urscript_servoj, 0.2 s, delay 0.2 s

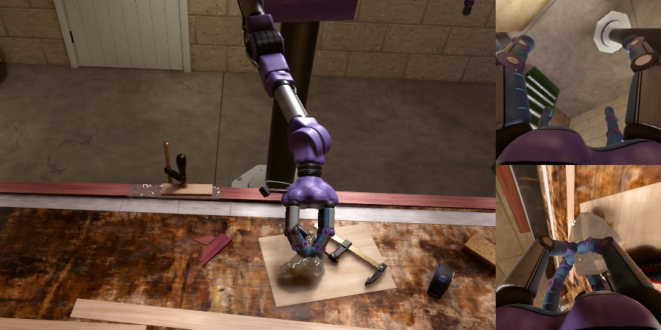R joints 62 -6 27 -15 -41 -97, 994 -216 75, 82 -14 -56, -27 76 -59, 3, tips 0 -13 173, 10 -3 173, -2 9 173, -9 -2 172. L joints 24 136 128 -71 103 -96, 329 364 399, 0 0 -100, 0 -100 0, 195, tips 0 110 179, 110 0 179, 0 -110 179, -110 0 179. Camera 1569 -492 942, -71 14 -69, 16 99 4
servoj([1.0740, -0.1083, 0.4643, -0.2596, -0.7176, -1.6912]) # right
rq_move(251) # right
set_thumb([0.000, -0.013, 0.173]) # right
set_index([0.010, -0.003, 0.173]) # right
set_middle([-0.002, 0.009, 0.173]) # right
set_ring([-0.009, -0.002, 0.172]) # right
servoj([0.4204, 2.3739, 2.2402, -1.2470, 1.7895, -1.6809]) # left
rq_move(0) # left
set_thumb([0.000, 0.110, 0.179]) # left
set_index([0.110, 0.000, 0.179]) # left
set_middle([0.000, -0.110, 0.179]) # left
set_ring([-0.110, 0.000, 0.179]) # left

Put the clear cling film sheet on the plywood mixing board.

rq_move(239) # right
set_thumb([0.000, -0.027, 0.176]) # right
set_index([0.022, 0.001, 0.175]) # right
set_middle([0.000, 0.021, 0.175]) # right
set_ring([-0.022, 0.000, 0.175]) # right
